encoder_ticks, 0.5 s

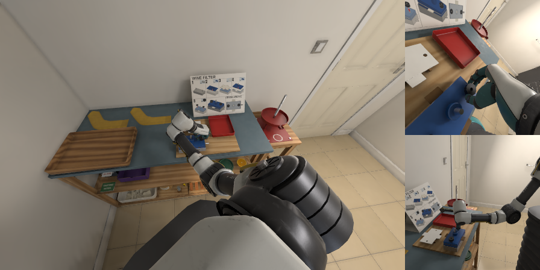R joints 24 7 74 -31 -106 98, 450 -388 895, 0 0 -100, -31 -95 0, 24, tips 14 27 124, 24 66 125, 7 66 125, -10 40 60, -21 39 55. Torso joints 440. Base. Head -41 50. Camera 51 -54 1539, 49 -42 -77, -65 -76 0
2319,2125,2889,1699,843,3167,24,14,27,124,24,66,125,7,66,125,-10,40,60,-21,39,55,440,0,0,2048,1585,2614

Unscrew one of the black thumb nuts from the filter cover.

2109,2228,3176,1920,1152,2592,9,17,46,119,22,56,122,6,57,122,-10,41,57,-21,41,52,440,0,0,2048,1585,2614
